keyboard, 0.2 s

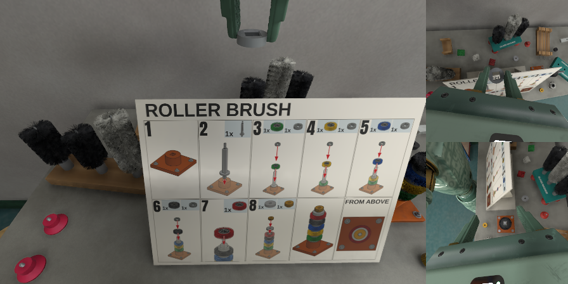R 391 109 202, -62 78 -10, -17 -1 99, 83. L 44 62 237, 17 84 51, 95 -1 -30, 32. Base. Head 0 46. Camera 417, 0 72 70, 100 0 0

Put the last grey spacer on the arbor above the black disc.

L> x4 B -7 -33 -0.1
